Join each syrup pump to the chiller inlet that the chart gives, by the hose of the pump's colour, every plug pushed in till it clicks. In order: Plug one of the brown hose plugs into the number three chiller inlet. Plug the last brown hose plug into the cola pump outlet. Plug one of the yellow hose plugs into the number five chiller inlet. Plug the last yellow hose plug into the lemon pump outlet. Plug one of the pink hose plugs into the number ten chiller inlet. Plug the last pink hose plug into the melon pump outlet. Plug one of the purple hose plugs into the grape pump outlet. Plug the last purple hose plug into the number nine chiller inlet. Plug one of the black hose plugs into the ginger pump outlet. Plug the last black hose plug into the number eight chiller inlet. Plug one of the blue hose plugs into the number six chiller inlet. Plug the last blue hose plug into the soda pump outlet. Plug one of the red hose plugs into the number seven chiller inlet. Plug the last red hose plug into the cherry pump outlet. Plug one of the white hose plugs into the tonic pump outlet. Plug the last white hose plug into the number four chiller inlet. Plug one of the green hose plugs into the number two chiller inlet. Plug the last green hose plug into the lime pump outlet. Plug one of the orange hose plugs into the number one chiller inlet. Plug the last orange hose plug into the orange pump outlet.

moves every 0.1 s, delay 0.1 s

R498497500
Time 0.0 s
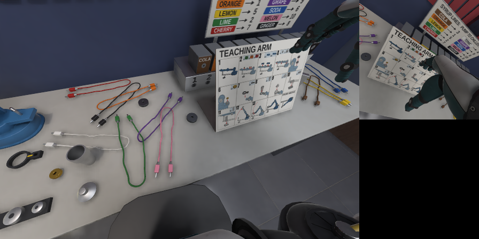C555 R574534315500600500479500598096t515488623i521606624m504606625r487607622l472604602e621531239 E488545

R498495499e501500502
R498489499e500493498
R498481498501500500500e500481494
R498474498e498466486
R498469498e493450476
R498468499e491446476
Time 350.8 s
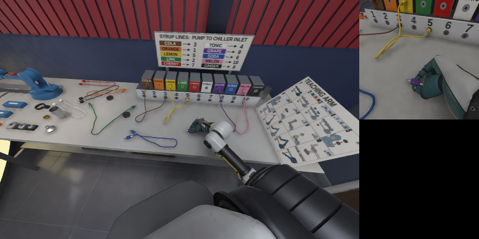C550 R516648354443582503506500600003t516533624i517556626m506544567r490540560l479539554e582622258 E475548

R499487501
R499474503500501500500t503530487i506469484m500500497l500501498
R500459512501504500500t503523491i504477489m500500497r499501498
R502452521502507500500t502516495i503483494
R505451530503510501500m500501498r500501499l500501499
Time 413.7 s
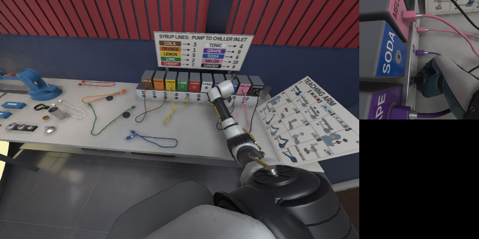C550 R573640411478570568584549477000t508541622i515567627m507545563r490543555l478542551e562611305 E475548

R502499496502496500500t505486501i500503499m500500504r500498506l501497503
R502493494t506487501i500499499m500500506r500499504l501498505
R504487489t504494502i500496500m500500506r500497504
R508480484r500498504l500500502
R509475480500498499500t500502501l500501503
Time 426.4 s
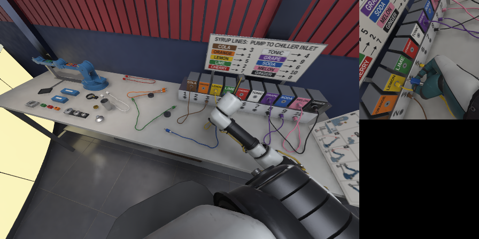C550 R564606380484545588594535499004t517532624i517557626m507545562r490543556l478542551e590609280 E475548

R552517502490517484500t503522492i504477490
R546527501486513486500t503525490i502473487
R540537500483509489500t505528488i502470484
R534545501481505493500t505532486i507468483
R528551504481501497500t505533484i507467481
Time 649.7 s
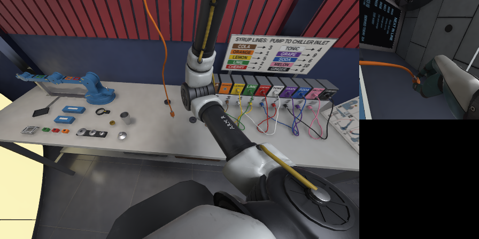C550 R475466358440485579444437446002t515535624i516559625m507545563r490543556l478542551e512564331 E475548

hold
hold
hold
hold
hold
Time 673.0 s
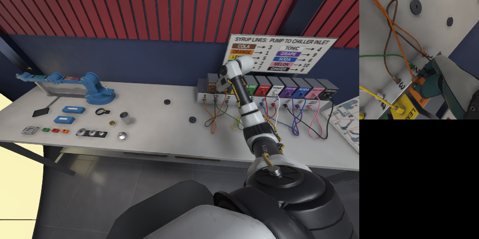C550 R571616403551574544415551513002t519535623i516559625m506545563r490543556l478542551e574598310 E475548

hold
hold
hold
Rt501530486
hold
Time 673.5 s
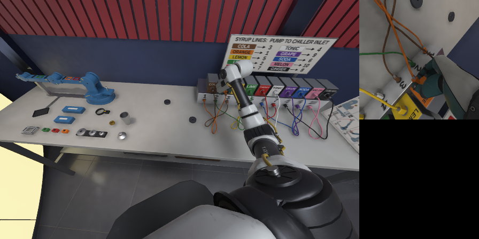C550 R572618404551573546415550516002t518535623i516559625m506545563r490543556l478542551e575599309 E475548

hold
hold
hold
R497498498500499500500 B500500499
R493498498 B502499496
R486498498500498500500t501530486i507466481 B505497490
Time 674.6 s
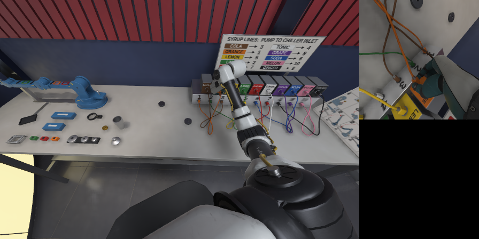C550 R561618403548573549414550511002t517535623i516559625m506545563r490543556l478542551e569602309 E475548

R485497496500498500500 B506496488
R491497496 B504498492
hold
hold
hold
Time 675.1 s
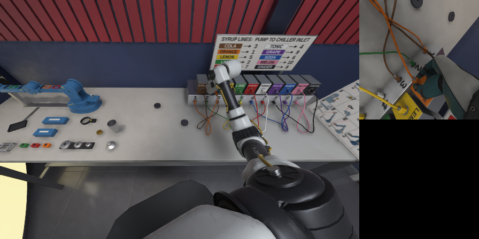C550 R556618402547573550414550509002t513535623i516559625m506545563r490543556l478542551e565604310 E475548

Rt505529487
hold
hold
hold
hold
hold
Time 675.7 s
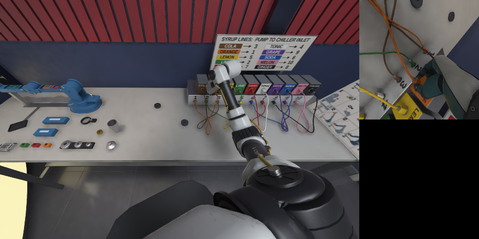C550 R556618403547573550414550509002t513535623i516559625m506545563r490543556l478542551e565604310 E475548

Rt507529487
hold
hold
R500498499500500506500
R501497500500501511500
R503496500500501515500
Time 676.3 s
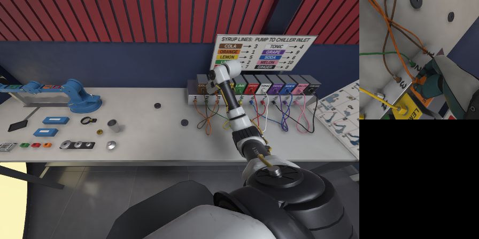C550 R556618403547573550414550509002t514535623i516559625m506545563r490543556l478542551e566604310 E475548

R502497500500501515500
R502497500500501515500
R501497501500501515500
R501497501500501515500
R501497500500501515500
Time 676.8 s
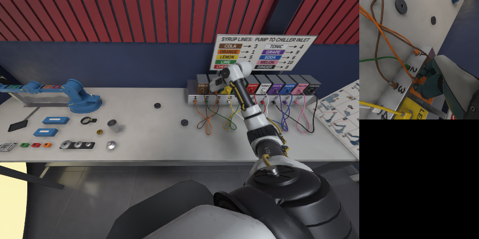C550 R556618403526583549404524511002t514535623i516559625m506545563r490543556l478542551e578598307 E475548

R501497500500501515500
R502498500500501514500
R501498500501500510500
hold
hold
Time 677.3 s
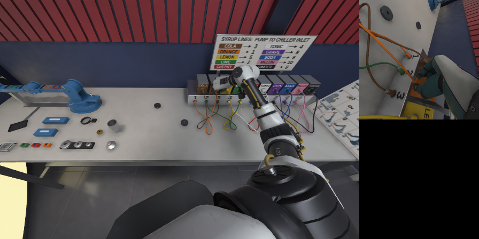C550 R557618404507587549401501512002t514535623i516559625m506545563r490543556l478542551e587592304 E475548

hold
hold
hold
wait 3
R499497499499498500500
R499497500498496500500
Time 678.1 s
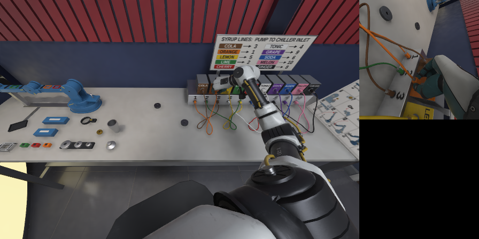C550 R556617404506587549401501512002t514535623i516559625m506545563r490543556l478542551e587592304 E475548

R499497503499496500500
R500499505t507529487
R500498505
R499498504
R499498503
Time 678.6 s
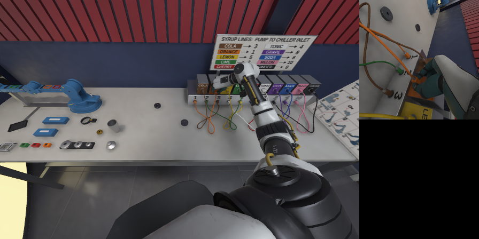C550 R556617407504588548400500507002t517535623i516558625m506545563r490543556l478542551e583592307 E475548

R500498503
R500498503t502530486
R500498503
R500498503
Rt499530487
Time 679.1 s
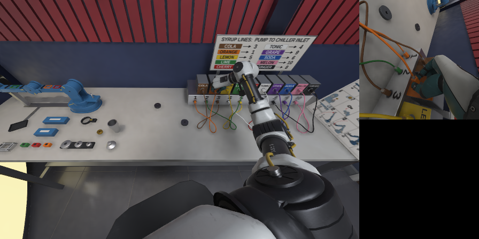C550 R556617408504588548400500507002t519535624i516558625m506545563r490543556l478542551e580593310 E475548

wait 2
R501499498
R501499493
R500499489
R499498487
R499497490
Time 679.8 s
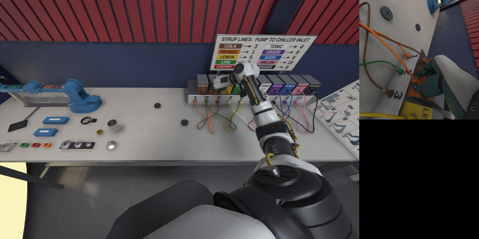C550 R557618406504588548400501508002t517534624i516558625m506545563r490543556l478542551e584592307 E475548

hold
hold
hold
hold
R499498498
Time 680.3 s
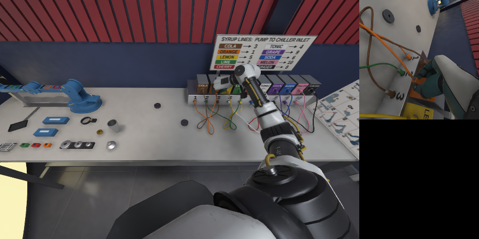C550 R556617404504588548400501508002t516534624i516558625m506545563r490543556l478542551e586592305 E475548

hold
hold
hold
R500498500501496500500
R500498502502492500500
R500498504
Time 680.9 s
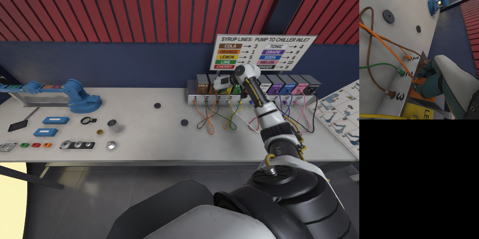C550 R556617404504588548400501507002t516534624i516558625m506545563r490543556l478542551e586592305 E475548

R500498505501497500500
R499498505
R499498504
R499498503
R500498503
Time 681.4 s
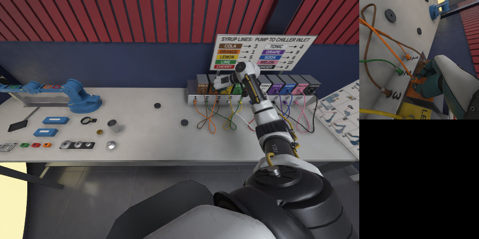C550 R556617407500587550400500500002t516534624i516558625m506545563r490543556l478542551e582592308 E475548

R500498503
R499498503
hold
Rt501530486
hold
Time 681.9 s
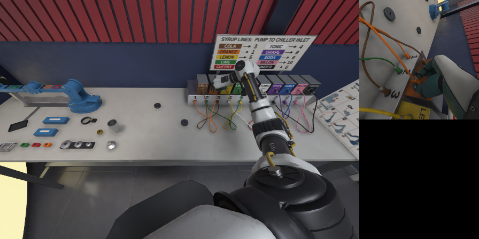C550 R556617409500587550400500500002t516534624i516558625m506545563r490543556l478542551e580592311 E475548

hold
R500498503500498500500t501532485i507465480
R501498504500495500500
R501498506501493500500i507465479
R500499505500493500500
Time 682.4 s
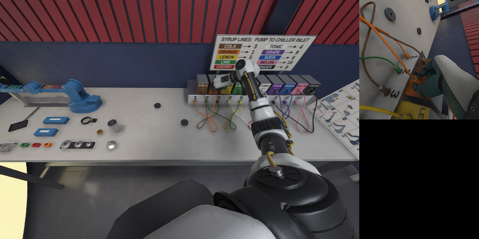C550 R557617409499587550400500497002t516534624i516558625m506545563r490543556l478542551e578591312 E475548

R501499506501493500500
R501499507501493500500
R501500508501494500500
R501500508500495499500
R500500508t501534483i506466481
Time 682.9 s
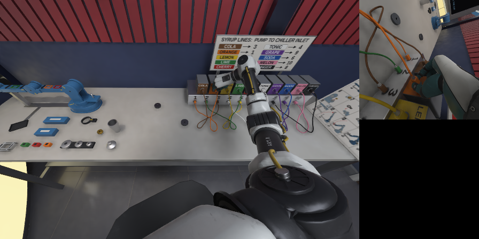C550 R557617411492587549401500485002t518535624i517558625m506545563r490543556l478542551e574588318 E475548

hold
hold
hold
hold
R499500506501499500500
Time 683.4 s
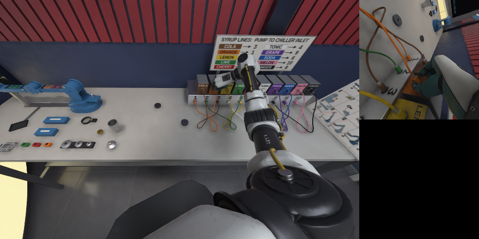C550 R557617412491587548402500482001t520537623i517559626m506545563r490543556l478542551e572587320 E475548

R499500508501497500500
R499500509501496500500
R499500510501496500500
R500500508501496500500
R500500508501496500500
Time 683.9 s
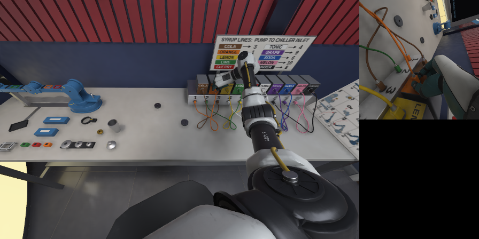C550 R557617413488587548403499477000t521538623i516560626m506545563r490543556l478542551e568583323 E475548

R500500509501497499500t499530485i507463480
R499500509501497499500
hold
hold
hold
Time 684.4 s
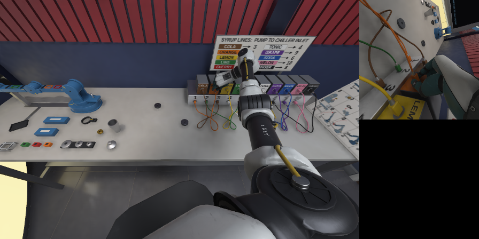C550 R558617414485587547405500469000t524541622i516562626m506545563r490543556l478542551e563576328 E475548

R498501504502507500500t497520490i506469486
R497501502502512500500t499507497i502489497
R496501500501514500500t499499500i500501500
R496500499500516500500t500498500i500503500
R494500496500519500500t500496500i499505500
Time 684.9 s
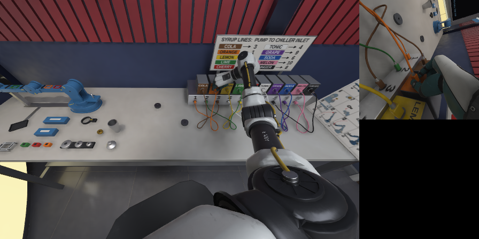C550 R558617413491587549402500481000t525539622i516563626m506545563r490543556l478542551e569585322 E475548

R494500496501516500500t495490501i499508499m500498503r500498505l501498502
R495499497t492488501m500499503l501497503
R497495496t491489501i499505499m500499509r500498509l500498505
R498488494t496496501i499500500m500499507r500499508
R499479490i500497500m500500506r500500507l500500503
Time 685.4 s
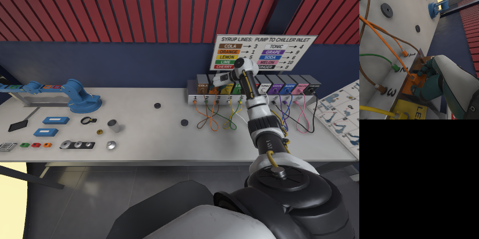C550 R556616411500586550400500500017t517525623i515571625m506543567r490540562l479539555e576591313 E475548

R500471486r500500501
R511468483495499500500t500501500l501500502
R526469484487497499500m500500501
R540475488484497499500m500500501l500500502
R546486493485500500500
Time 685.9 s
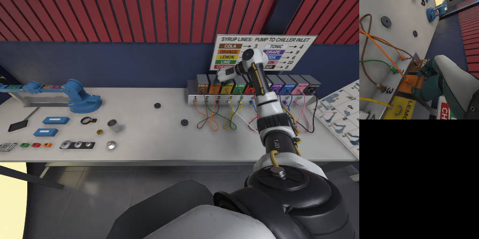C550 R561604405500590544400501498016t516525624i515569625m506543573r490540566l479539558e581585313 E475548

R545494495488502500500
R536496495491502500500
R523496494494502500500
R511497494
hold
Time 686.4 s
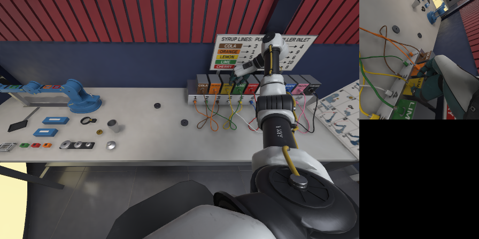C550 R580601402499596526400499500016t516525624i515569625m506543574r490540566l478539560e576571322 E475548

hold
hold
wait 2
R498498497
hold
hold
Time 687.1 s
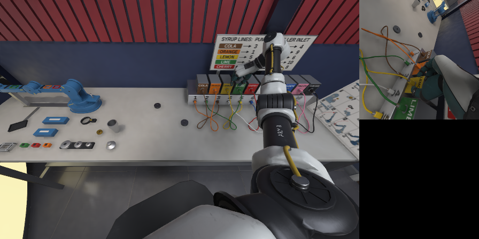C550 R581601402500597525400500500016t516525624i515569625m506543574r490540566l478539560e576571322 E475548

R499498497
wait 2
Ri500500501
Rt499493502i500508502m499501506r500500503
Rt499481502i502521502m498506527r500498517l501498510
Rt500470500i504528499m498532546r497518545l500505533
Rt500471497i505526497m495553540r496556550l496534546
Ri504516497m498548522r496565532l490562530
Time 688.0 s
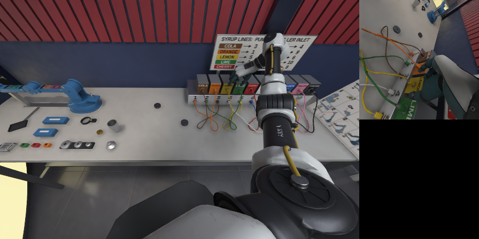C550 R581601402500597526400500500050t515506626i517590627m504551605r490540590l480536575e576571322 E475548

Rt500492498m502530505r500545507l493552509
Rm502515499r502516498l498530494
Rr501506499l501511495
R499496498500503500500t500511501i500491501m501491499r500491500l502485504
R498489502498510500500i500488501m500488500r500488500l501494503
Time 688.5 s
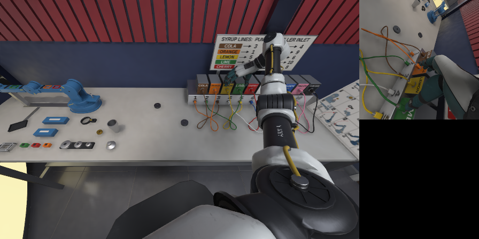C550 R581601402500597526400500500096t515488623i521606624m504605626r488604622l471600604e576571322 E475548

R497481507497519501500t500514500i500487500m500488500r500489500l500494503
R495473511496528503500t500512500i500489500m500488500r500489500l500491501
R496469514495534505500t500513500i500488500m500488500r500488500l500490502
R497466514495536507500t500507500i500495500m500490500r500489500l500493500
R496466514496535508500t500505500i500495500m500495500r500495500l500498500
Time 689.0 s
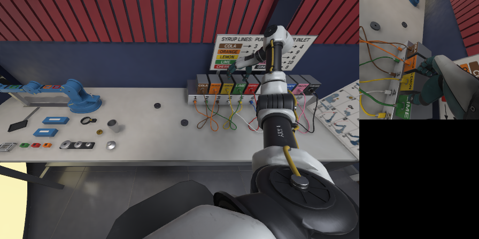C550 R580593406504598520405498530066t515506624i521587625m504587625r487588622l472586609e576571322 E475548

R496466513497535510500i500498500m500499500r500498500
R496467512498535512500t501514499i500492500m500498500
R497467510498534515500t500503500i500498500m500499500
R497468508498532516500t500498500
R498471506499528515500
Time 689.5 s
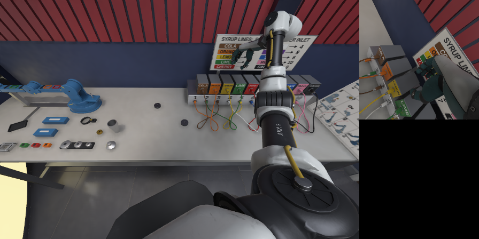C550 R579577413497599512441488580045t516519624i521578625m504580625r488580622l472582609e574569323 E475548

R498478504499521511500
R498488502500512506500
R498495499
hold
hold
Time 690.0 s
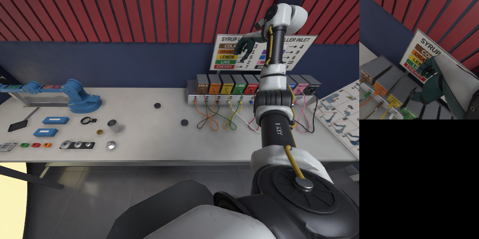C550 R578567416482597514476482595050t515515624i521579625m504580625r488580622l472582609e574569323 E475548

hold
hold
B500499499
B499494494
B498486487
B496477478
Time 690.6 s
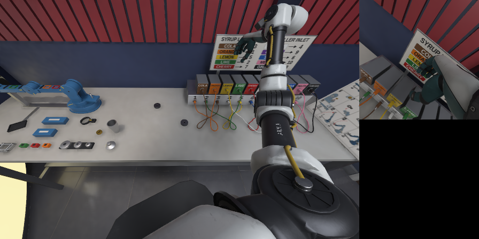C550 R578567416483597514476482595050t515514624i521579625m504580625r488580622l472582609e575569323 E475548

R504500499500500501500 B495470471
R503499499 B493464465
B492460461
B492457458
B492456457
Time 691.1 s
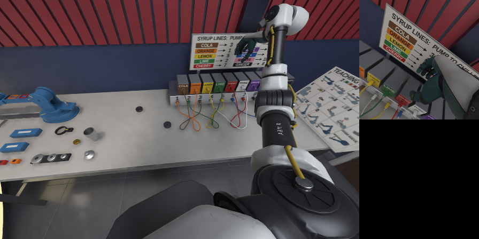C550 R579568416482597514476482595050t515514624i521579625m504580625r488580622l472582609e575569323 E475548

B492456458
B492459460
B493463464
B494469469
B496477477
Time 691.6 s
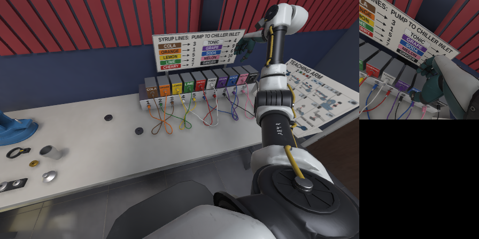C550 R577568416482597514476482595050t515514624i521579625m504580625r488580622l472582609e573569323 E475548

B498484485
B499492493
B500494494
B502488487
B504476477
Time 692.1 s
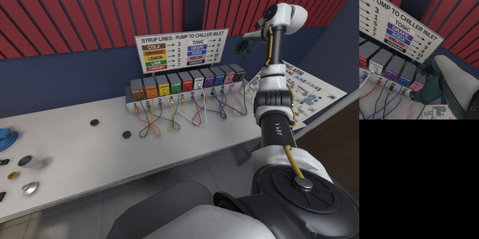C550 R577567416482597514476482595050t515514624i521579625m504580625r488580622l472582609e574569323 E475548

B505466468
B505458460
B505452454
B506450452
B506450452
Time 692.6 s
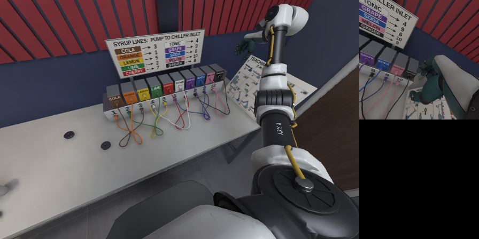C550 R579568417482597514476482595050t515514624i521579625m504580625r488580622l472582609e574569323 E475548

B505453454
B505458459
B504465466
B503474475
B502484485
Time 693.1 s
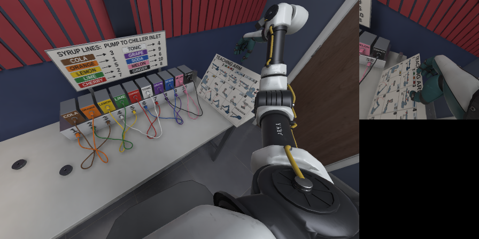C550 R577568416482597514476482595050t515514624i521579625m504580625r488580622l472582609e573569323 E475548

hold
hold
hold
hold
hold
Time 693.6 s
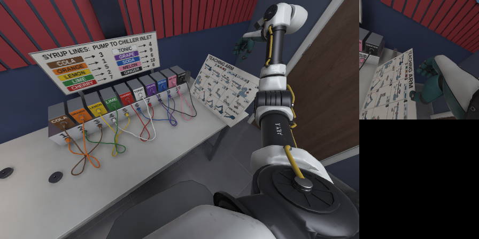C550 R577567416482597514475482595050t515514624i521579625m504580625r488580622l472582609e574569323 E475548

hold
hold
hold
hold
hold
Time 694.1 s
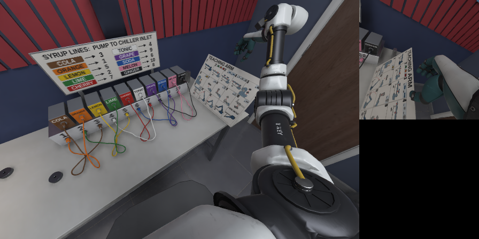C550 R578568416482597514476482595050t515514624i521579625m504580625r488580622l472582609e574569323 E475548

R500499499499504502500
R502499500498507504500
R503500501496512507500
R504500501496515509500
R504500502495516509500
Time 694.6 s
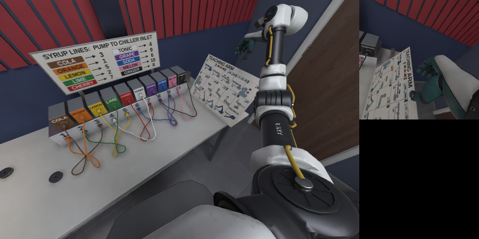C550 R578568417478597513485484598050t515514624i521579625m504580625r488580622l472582609e574569323 E475548

R505500502495516509500
R504501502495517510500
R504501502496517510500
R504501502496517509500
R504500502497516509500
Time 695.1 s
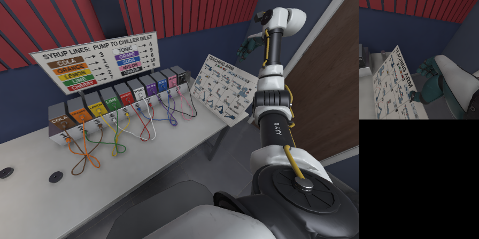C550 R580569419465593513516492598050t515514624i521579625m504580625r488580622l472582609e573569324 E475548

R504500502497516510500
R505501503497516511500
R504501503498516511500
R504501503498516511500
R504501503498516511500
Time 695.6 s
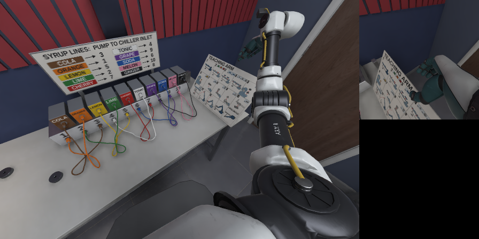C550 R582570421454587519541502591050t515514624i521579625m504580625r488580622l472582609e572570324 E475548

R503502504498515512500
R502503504499516511500
R501505504498516511500
R498508502497517509500
R495510501495516508500
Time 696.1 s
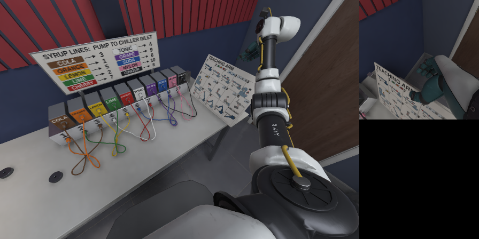C550 R584572425444577531565517574050t515514624i521579625m504580625r488580622l472582609e572572324 E475548

R493513499494515507500
R492512497493513506500
R493514495494508506500
R493513493495503506500
R494513493496500505500
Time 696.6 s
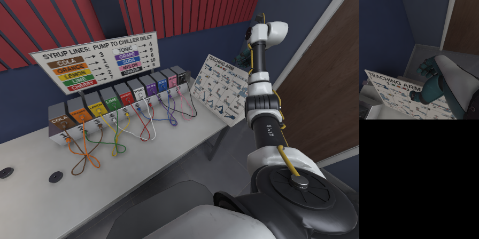C550 R581579425443573537577532555050t515514624i521579625m504580625r488580622l472582609e569575324 E475548

R494513493496500505500
R493513494496500505500
R493513494496500506500
R493513494496499506500
R494513493496500505500
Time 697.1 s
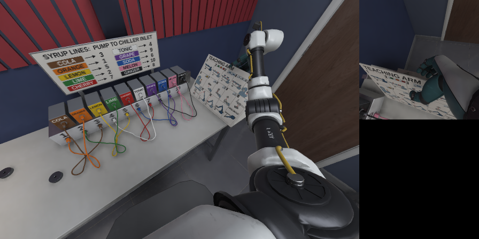C550 R578586423436570532574543552050t515514624i521579625m504580625r488580622l472582609e570578323 E475548

R496507495497500503500
hold
hold
Rt500505500i500495500m500495500r500495500l500495500
hold
